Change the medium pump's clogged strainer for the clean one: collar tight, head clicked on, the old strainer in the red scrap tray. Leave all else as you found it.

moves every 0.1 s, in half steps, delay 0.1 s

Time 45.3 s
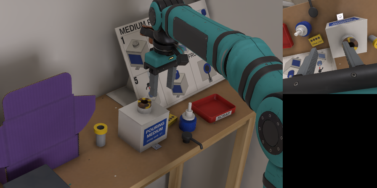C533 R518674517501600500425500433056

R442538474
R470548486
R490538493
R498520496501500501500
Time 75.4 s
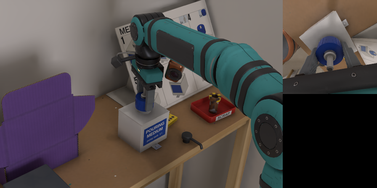C533 R512681515500600500483500599050

R501500496500644500500
R500500496500642500500
R500500498500628500500
R501500497500606500500
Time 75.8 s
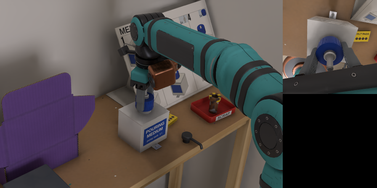C533 R512681515500600500560500580050

R500500497500572500500
hold
hold
hold
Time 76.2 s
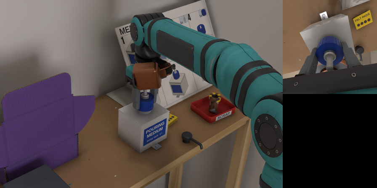C533 R512681515500600500581500558050

hold
R500498497
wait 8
R500498497500500500512
hold
hold
